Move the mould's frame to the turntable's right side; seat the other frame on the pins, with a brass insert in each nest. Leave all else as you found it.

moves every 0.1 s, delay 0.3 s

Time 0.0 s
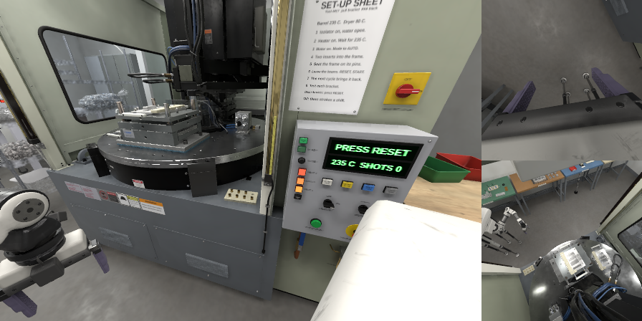C525 R405611299500600500572500569110e407565210 E457525

hold
R500498500
R500493500e500493500
R500487500e500486500
R500481500e500481500
R500477500e500479500
R500474500e500477501
R500475500e500476500
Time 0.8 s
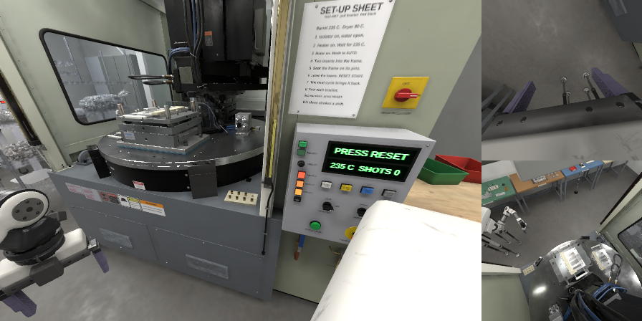C525 R405610299500600500572500569110e407566210 E457525

R500478500e500477500
R500478500e500478500
R500479500e500479500
R500479500e500479500
R500479500e500479500
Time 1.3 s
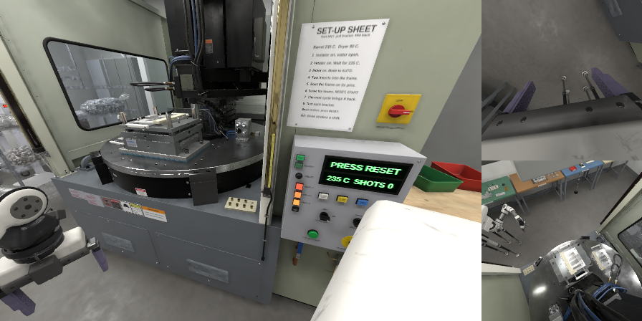C525 R405609299500600500572500569110e407565210 E457525

R500480500e500479500
R500479500e500479500
R500479500e500479500
R500480500e500480500
R500483500e500482500
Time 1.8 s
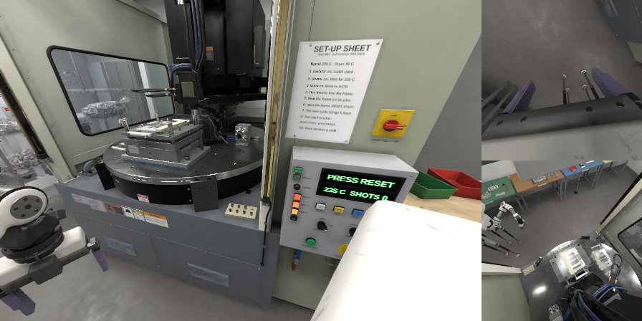C525 R405609299500600500572500569110e407565210 E457525

R500489500e499485499
R500495500
hold
hold
hold
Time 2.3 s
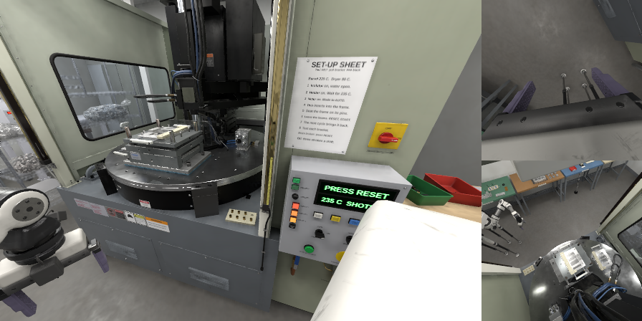C525 R405611299500600500572500569110e407565210 E457525

hold
E501500
E516505
E544515
E577527
E605536
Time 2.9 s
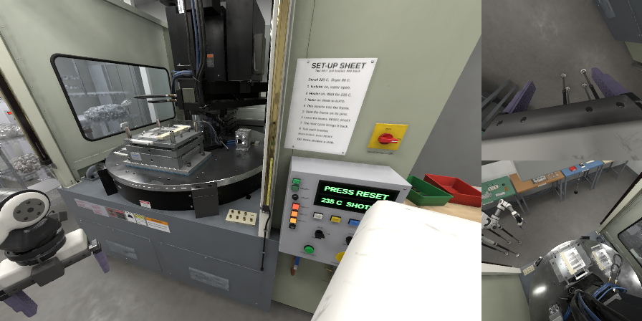C525 R406611299500600500573500569110e407565210 E457525

E620541
E617540
E597533
E563521
hold
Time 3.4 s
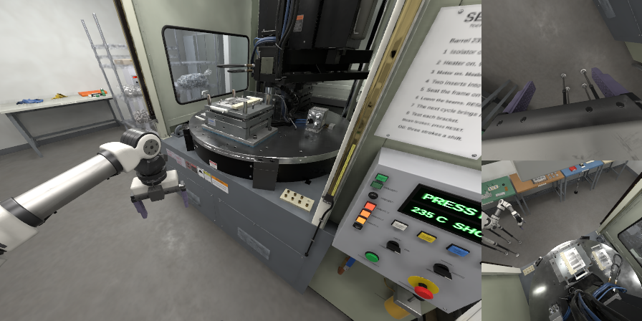C534 R450607335500600500596500528110e411561255 E484535

hold
hold
hold
hold
hold
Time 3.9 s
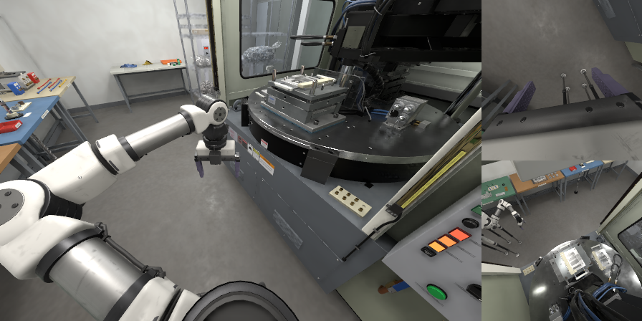C540 R483604345500600500600500500110e423558279 E500540

hold
R501499501
R505497505502499499500
R511493510504498496500
R518488516506497494500
R525483521508496492500e505505513
R533477525510495490500e507507517
R539471528512494486500e508507518
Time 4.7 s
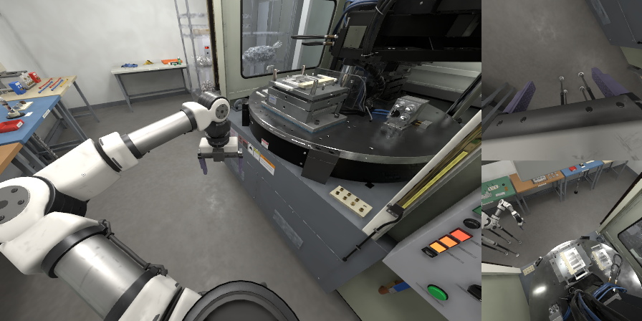C540 R486602348504600504600496502110e423558280 E500540

R546463531513493483500e510507521
R552455531512492479500e513508524
R557446530512492475500e516511527
R559436528511491471500e518510527
R560426524509492466500e521512529
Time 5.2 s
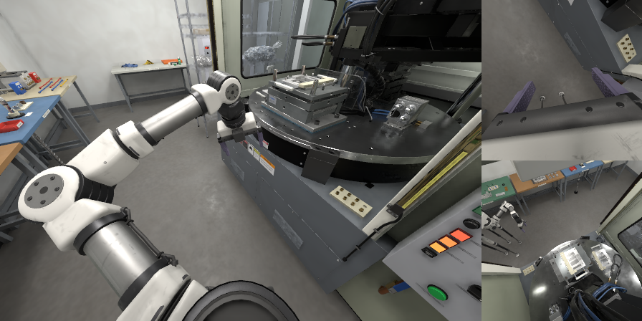C540 R504588361523595523596474509110e428561290 E500540

R559417519506493462500e525514531
R555409514502494458500e529515532
R547402510498495454500e532515531
R536397506495498451500e536517531
R523396504491501448500e539519530
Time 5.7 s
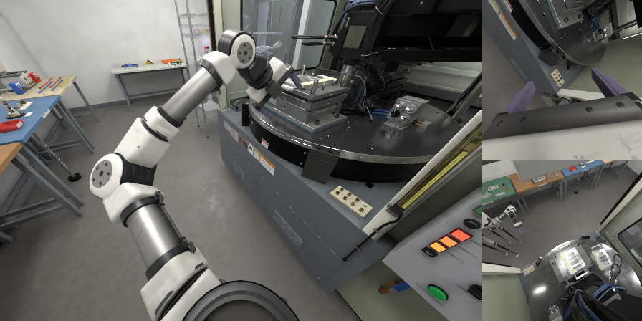C540 R539547376568558545559420515110e439566306 E500540

R509399506486504446500e542519528
R494406510482508445500e546520526
R480416515478512445500e549521523
R470429519476517445500e552521520
R463440515476523444500e555521517
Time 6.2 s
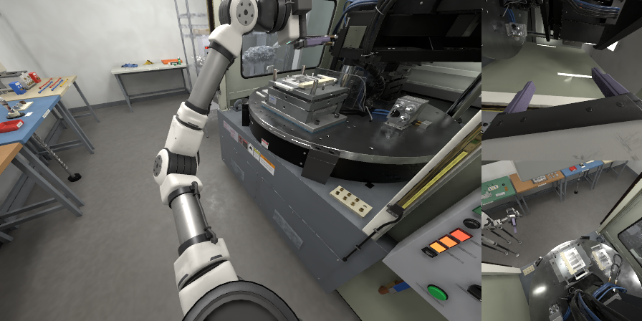C540 R553497379591495542481406530110e459574322 E500540

R458449505477531444500e556522512
R451458494480538445500e558520508
R442470491483543445500e559521503
R435488499485545445500e560520499
R433504512486544446500e559513496
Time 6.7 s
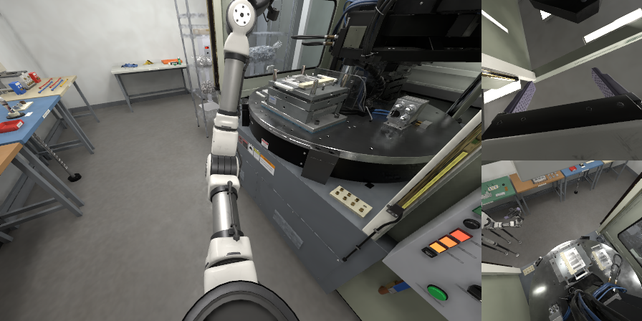C540 R534457384556422528444489582110e487584332 E500540

R436513523487539447500e558503492
R443513527489531448500e558488489
R453512526489523450500e556472487
R464515524488518454500e550463484
R475520521487514457500e546458480
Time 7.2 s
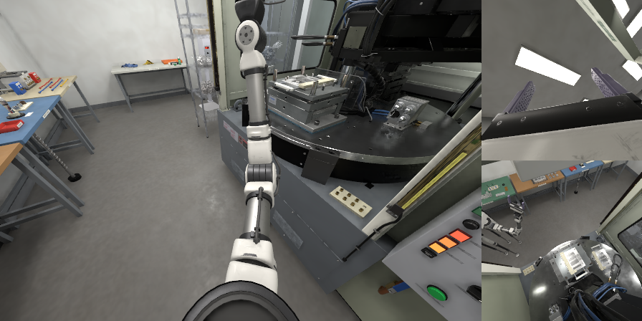C540 R500456390486407534534528590110e517592331 E500540

R487529521486513459500e540459478
R499534518486513461500e535460476
R509539516486512464500e531464474
R519541513486511467500e527467473
R526541509486509469500e522469474
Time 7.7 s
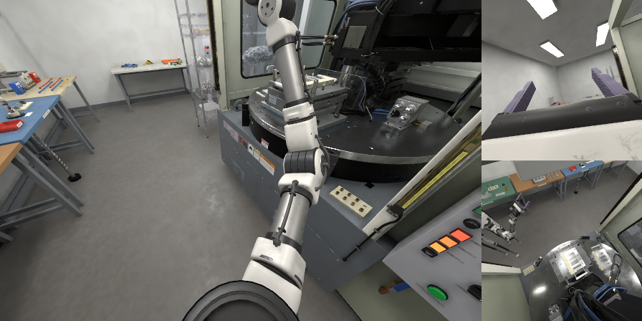C540 R486464401442445560570503571110e542573322 E500540

R531539505486508472500e518471475
R534536501486508475500e515473475
R535533497487508478500e512476477
R534528494488506482500e510480479
R532524493489505485500e507482482
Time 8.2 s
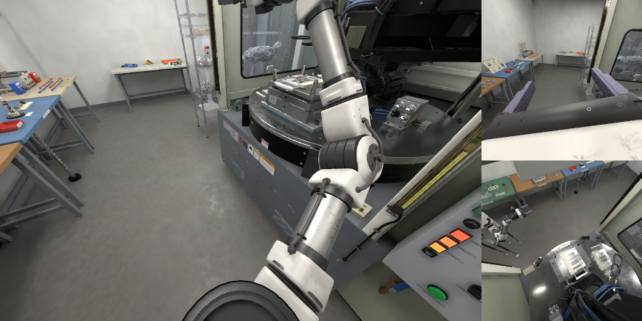C540 R499488408440505580576471559110e556556308 E500540

R529520493490504487500e505485485
R524516492492504490500e504488488
R519512493494503492500e503491490
R513508495495502495500e501493494
R507504497497501497500
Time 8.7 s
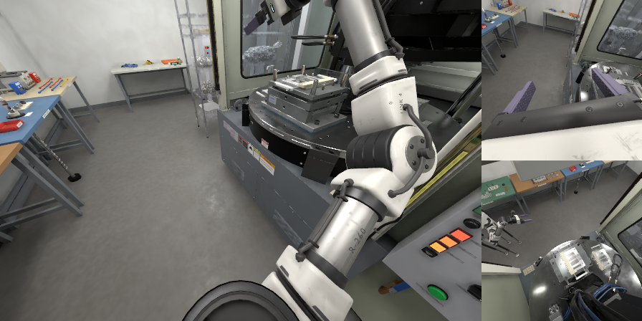C540 R516502405455537581571460558110e561546298 E500540

hold
hold
hold
R496505496498499498460e499504504
R492510491495497496460e498505506
R487517486492495493460e497502504
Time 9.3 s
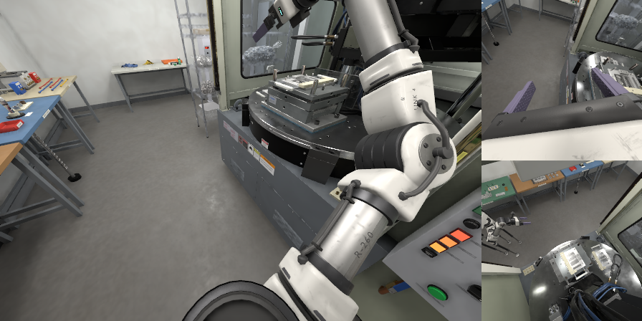C540 R521505403460545580570459558110e562543295 E500540

R483522481490493490460e497498501
R480525477489492489460e496497504
R479526476488491488460e494502508
R479527476487491488465e493502509
R479527476487491488500e493498506
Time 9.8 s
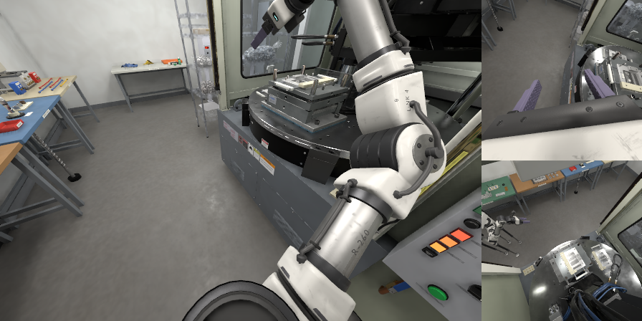C540 R516512397460557571561459567077e561544296 E500540

R479527475487492488500e493496504
R480526474487492488500e492495504
R480526475487491488500e491495505
R480526475487491488500
R481526475487491488500e490494504
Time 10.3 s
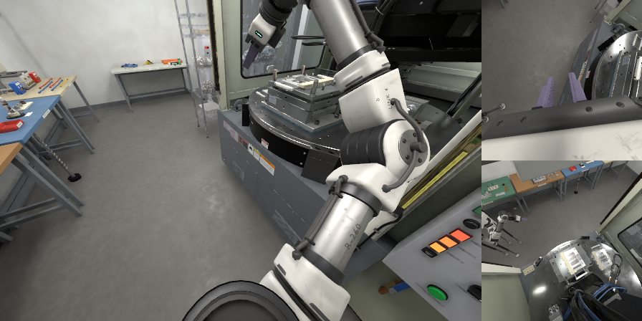C540 R504527383466580550540465585028e558544299 E500540

R481525475488492488500e490492503
R481525475488492488500e489494506
R481525475487491488500e487497509
R482524476487492489500e486498510
R484521478489493490500e487496507
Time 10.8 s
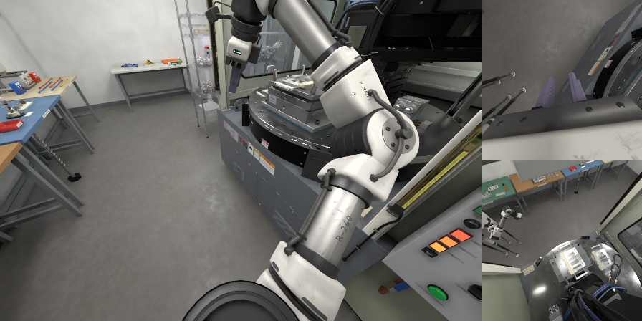C540 R494541369480595525519479596028e554541302 E500540

R488516483491494492500e490494503
R492510489494496495500e492493501
R496505494497498497500e496495500
Re499498499
hold
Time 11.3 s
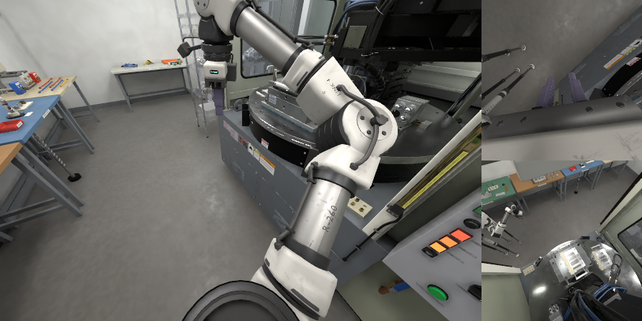C540 R486552358496600504503496600028e547539305 E500540

R500500501
hold
B502501499
B505504496
B509507493
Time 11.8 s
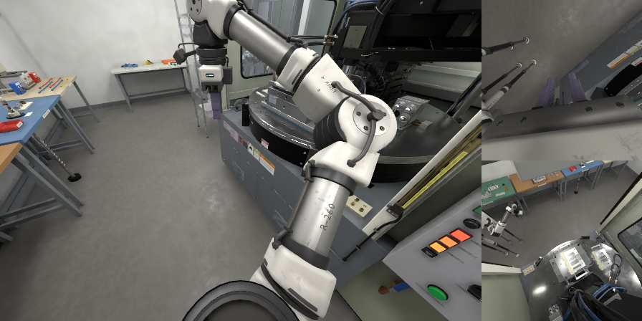C540 R484554356500600500500500600028e546537305 E500540

B513510490
B517513487
B521516484
B524518482
B527521479
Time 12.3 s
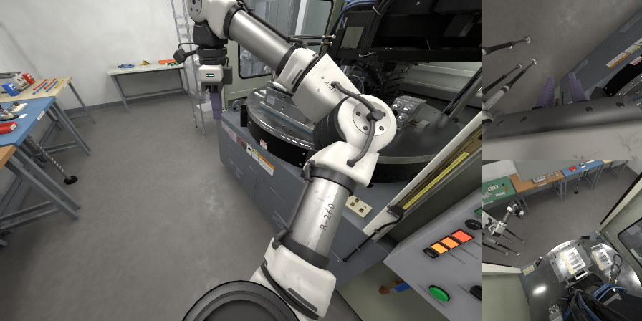C540 R484554356500600500500500600028e546537305 E500540

B531523476
B534525474
B537527472
B540530470
B543532467
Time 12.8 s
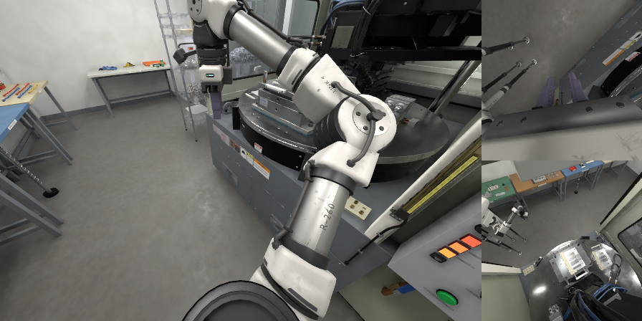C540 R484554356500600500500500600028e546537305 E500540

B546533465
B548535464
B550536462
B552538460
B554539459
